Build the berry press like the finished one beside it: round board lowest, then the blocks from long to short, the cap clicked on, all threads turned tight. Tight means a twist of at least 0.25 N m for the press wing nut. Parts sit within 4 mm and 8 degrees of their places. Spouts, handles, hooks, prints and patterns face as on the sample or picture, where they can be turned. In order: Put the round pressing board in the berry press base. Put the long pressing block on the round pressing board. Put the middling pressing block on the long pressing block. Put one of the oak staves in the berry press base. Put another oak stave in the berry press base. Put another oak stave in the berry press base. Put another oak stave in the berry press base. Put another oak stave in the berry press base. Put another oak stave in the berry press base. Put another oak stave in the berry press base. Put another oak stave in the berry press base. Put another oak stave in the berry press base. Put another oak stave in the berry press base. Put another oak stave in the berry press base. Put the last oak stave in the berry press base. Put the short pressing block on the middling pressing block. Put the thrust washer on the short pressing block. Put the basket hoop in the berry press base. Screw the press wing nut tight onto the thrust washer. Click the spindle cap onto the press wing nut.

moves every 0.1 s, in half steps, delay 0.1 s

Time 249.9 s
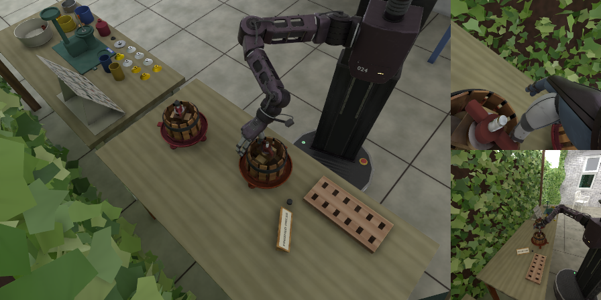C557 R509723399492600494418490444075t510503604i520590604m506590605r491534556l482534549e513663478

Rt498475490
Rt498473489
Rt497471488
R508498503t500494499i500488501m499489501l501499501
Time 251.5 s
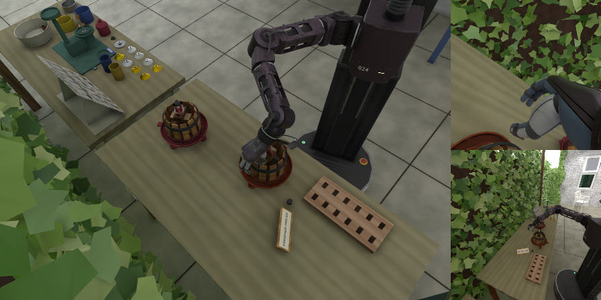C557 R510719372495600497415494447038t513513604i520564605m505564605r492534556l482533550e522660452

R591572454501508496500t500501500i500501500m500500501r499500500l500500499e549538427
R590578471501508496500i500502500e547536440
R590584489501508498500i500503501m500503501r500500501
R584592502501508498500
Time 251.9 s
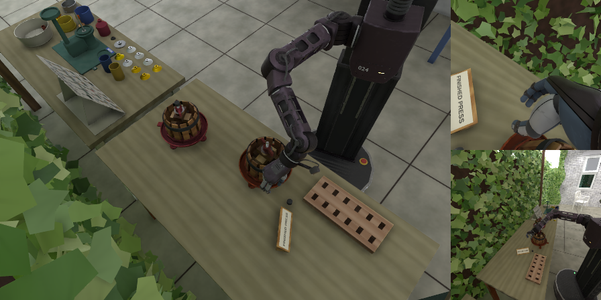C557 R528734362498600499412498453034t513516604i520563605m505563606r491534555l482533549e532667436

R573596513501506496500
R557594518501504496500
R535578514
R517556508e515528494
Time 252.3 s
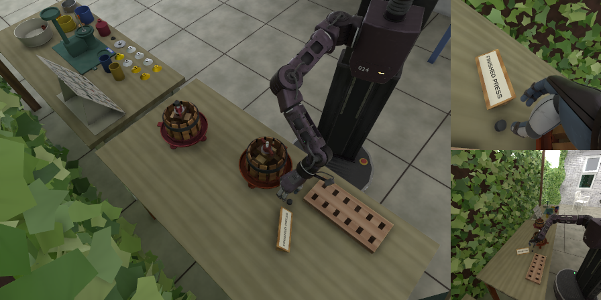C557 R542753364500600500410500457037t513515604i520564606m505564606r491534555l482533550e538679430

R506528505e508510496
Re504502495
R502498501
hold
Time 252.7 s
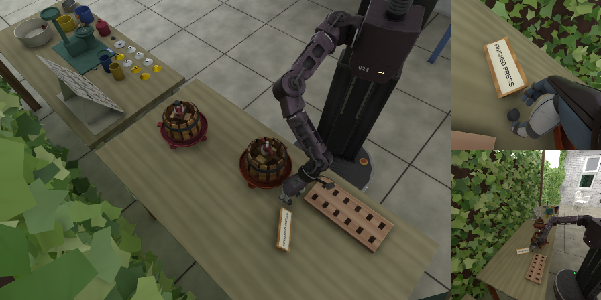C557 R544761365500600500410500457037t513515604i520564606m505564606r491534555l482533550e541683429

hold
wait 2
R502496501
hold
hold
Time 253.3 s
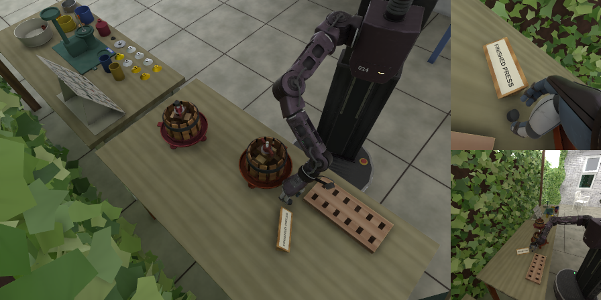C557 R544760365500600500410500457037t513515604i520564606m505564606r491534555l482533550e540683429

hold
R499518502500502500500t500502500i500498500m500498500
R496536502t500508499i500495499m500495499r500500499
R498542503t500504499i500498499m500498499r501500500
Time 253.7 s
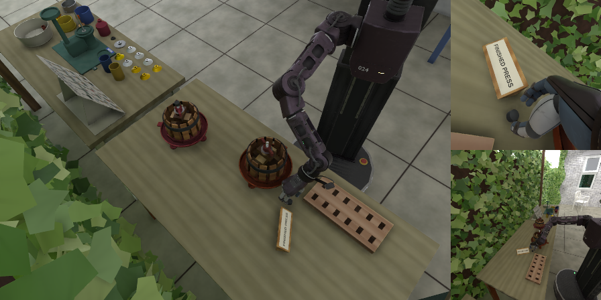C557 R544761365501600500409500457036t513515604i520563606m505564606r491534555l482533550e541683429

R502534501t500510498i500495499m500495498r500500499l500500499
R502518501499500502500t500501500i500499500m500498500r500500501l501500500
Rt500507499i500496500m500496499r500500499l500500499
Rt500496501i500502501m500501501r500500501l500500501
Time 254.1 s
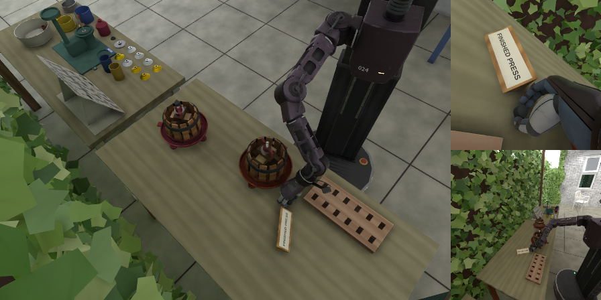C557 R543768365500600500409500458023t513523603i520559605m505559604r492534555l482533549e542689429

Ri500502501m500502501l500500501
hold
Rt500502501i500495500m500496500
Ri500494500m500495500
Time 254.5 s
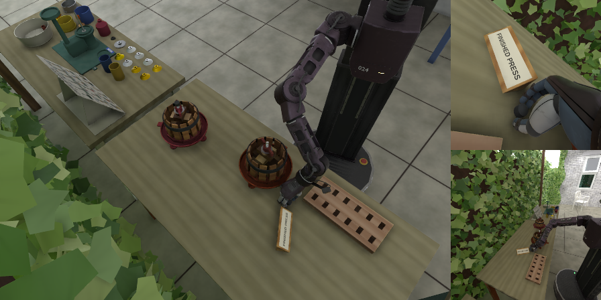C557 R543768365500600500409500458027t513520604i520560606m505560605r492534556l482533550e542689429

Ri500494500m500495500
Rt500505500i500494500m500495500
Ri500494500m500495500
Rt499500500i500498500m500495500
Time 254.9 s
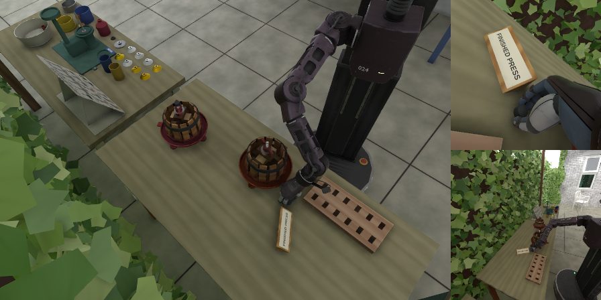C557 R543768365500600500409500458018t513523605i520554606m505554605r492534556l482533550e542689429

Ri500499499m500495500
R504500501t500505499i499495499m500499500
Rt502514497i499492498m500497498r500500498l500500499
Rt502517495i499491497m500496497l501500498
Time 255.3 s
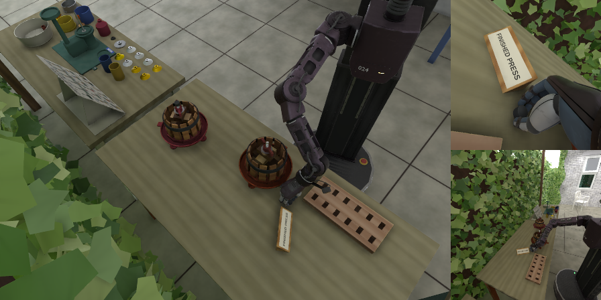C557 R543768365500600500409500458016t512522605i520552606m505550606r492534556l482533550e542689429

R503492500r500500497
R503482500t502515495i498491497m500494497l501500498
R497458500502498501500i498490497r500500498l500500498
R493430502502492501500r500500498l500500498
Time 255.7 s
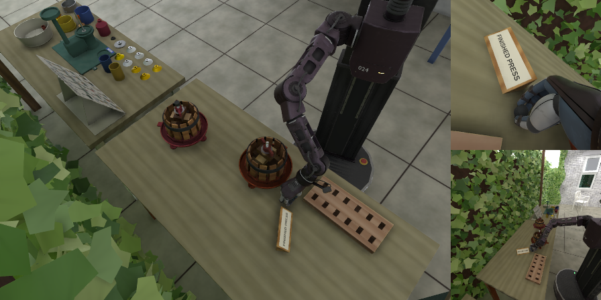C557 R543767365500600500409500458013t512526604i521551606m506550605r492534553l483533548e542688429

R482404507500484500500t502515496r500500498l500500498e459432524
R469388514500474500500t503516495m499493497r500500498e446414544
R460380525500468500500t503517495i497489497r500500498l500501498
R456380534500462500500t503518494i497489496m499492497r500500498
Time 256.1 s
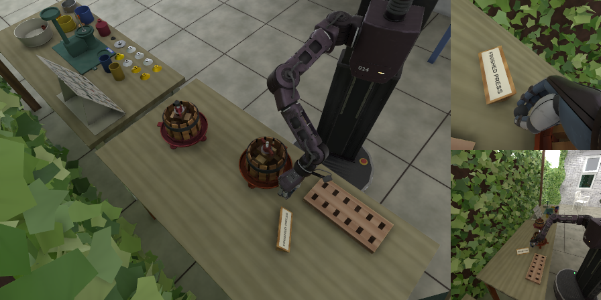C557 R539750366500600500414500449013t512525604i521551606m506550605r492534551l482533546e534675434

R456386544500460500500t503519494i497488496r500501498l500501498
R456386554502458501500m500492496e447436601
R458392564502456501500l500501499e454444611
R462396572503452500500r499501499e460458621
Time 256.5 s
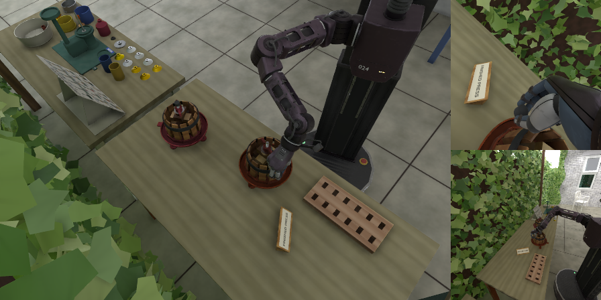C557 R530726375499600500432499427012t513526605i520551606m505550605r492534548l482534544e522661452

R468408584501448498500e465476630
R479426595500444500500
R490462585500454500500
R501506554503472500500
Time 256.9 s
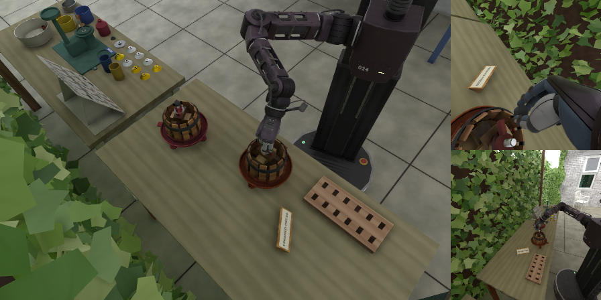C557 R523708391499600500462499408012t513526605i521551606m505550605r491535548l482535543e514655478

R506530525
R505528506
R503512500500500500500
hold
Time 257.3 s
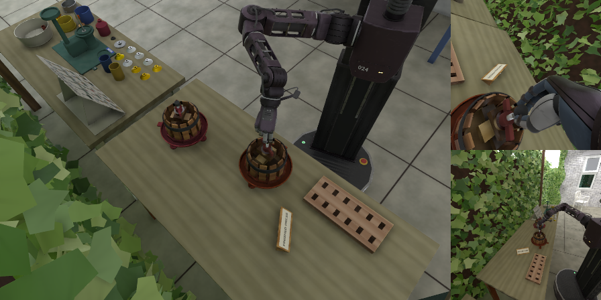C557 R523710399499600501474500404012t513526605i521551606m505550605r491535548l482535543e513659486

R502500501
hold
hold
hold
R500502500497500498500
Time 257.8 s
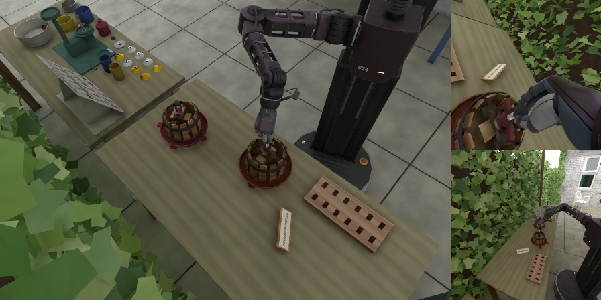C557 R523711399499600500474500403012t513526605i521551606m505550605r491535548l482535543e513659486

R498506499491498495500
R496510499489498494500
R497508500
R500506500
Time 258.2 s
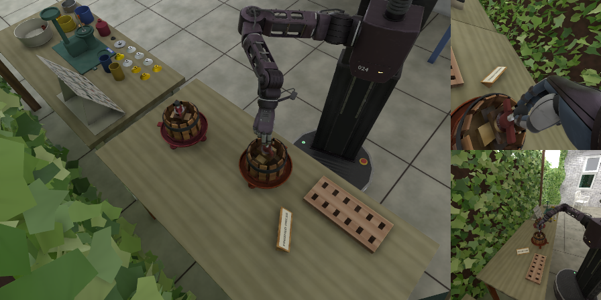C557 R522712398502600495475496403012t513526605i521551606m505550605r491535548l482535543e512661488

R503506500
R503508500
R503510500
R502510501
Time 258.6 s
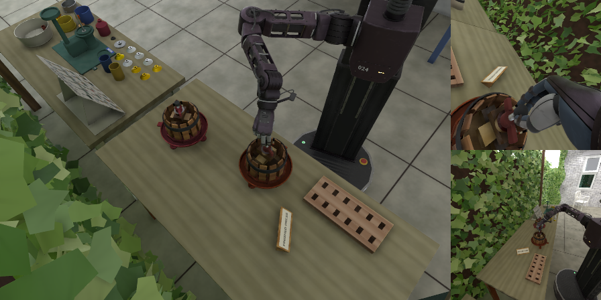C557 R522714398503600495475496403012t513526605i521551606m505550605r491535548l482535543e512661489

R503510500
R503510500
R503510500
R502510501
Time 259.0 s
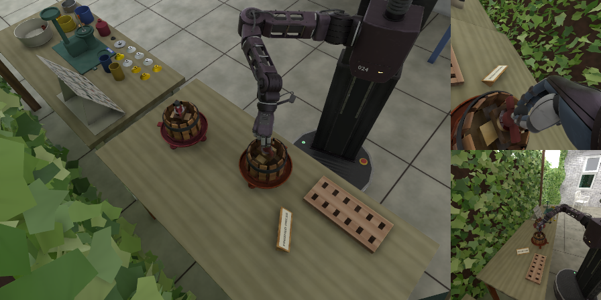C557 R522716398503600495475496403012t513526605i521551606m505550605r491535548l482535543e512662488

R502512501
R503514500500500500500
R502514501
R501500498
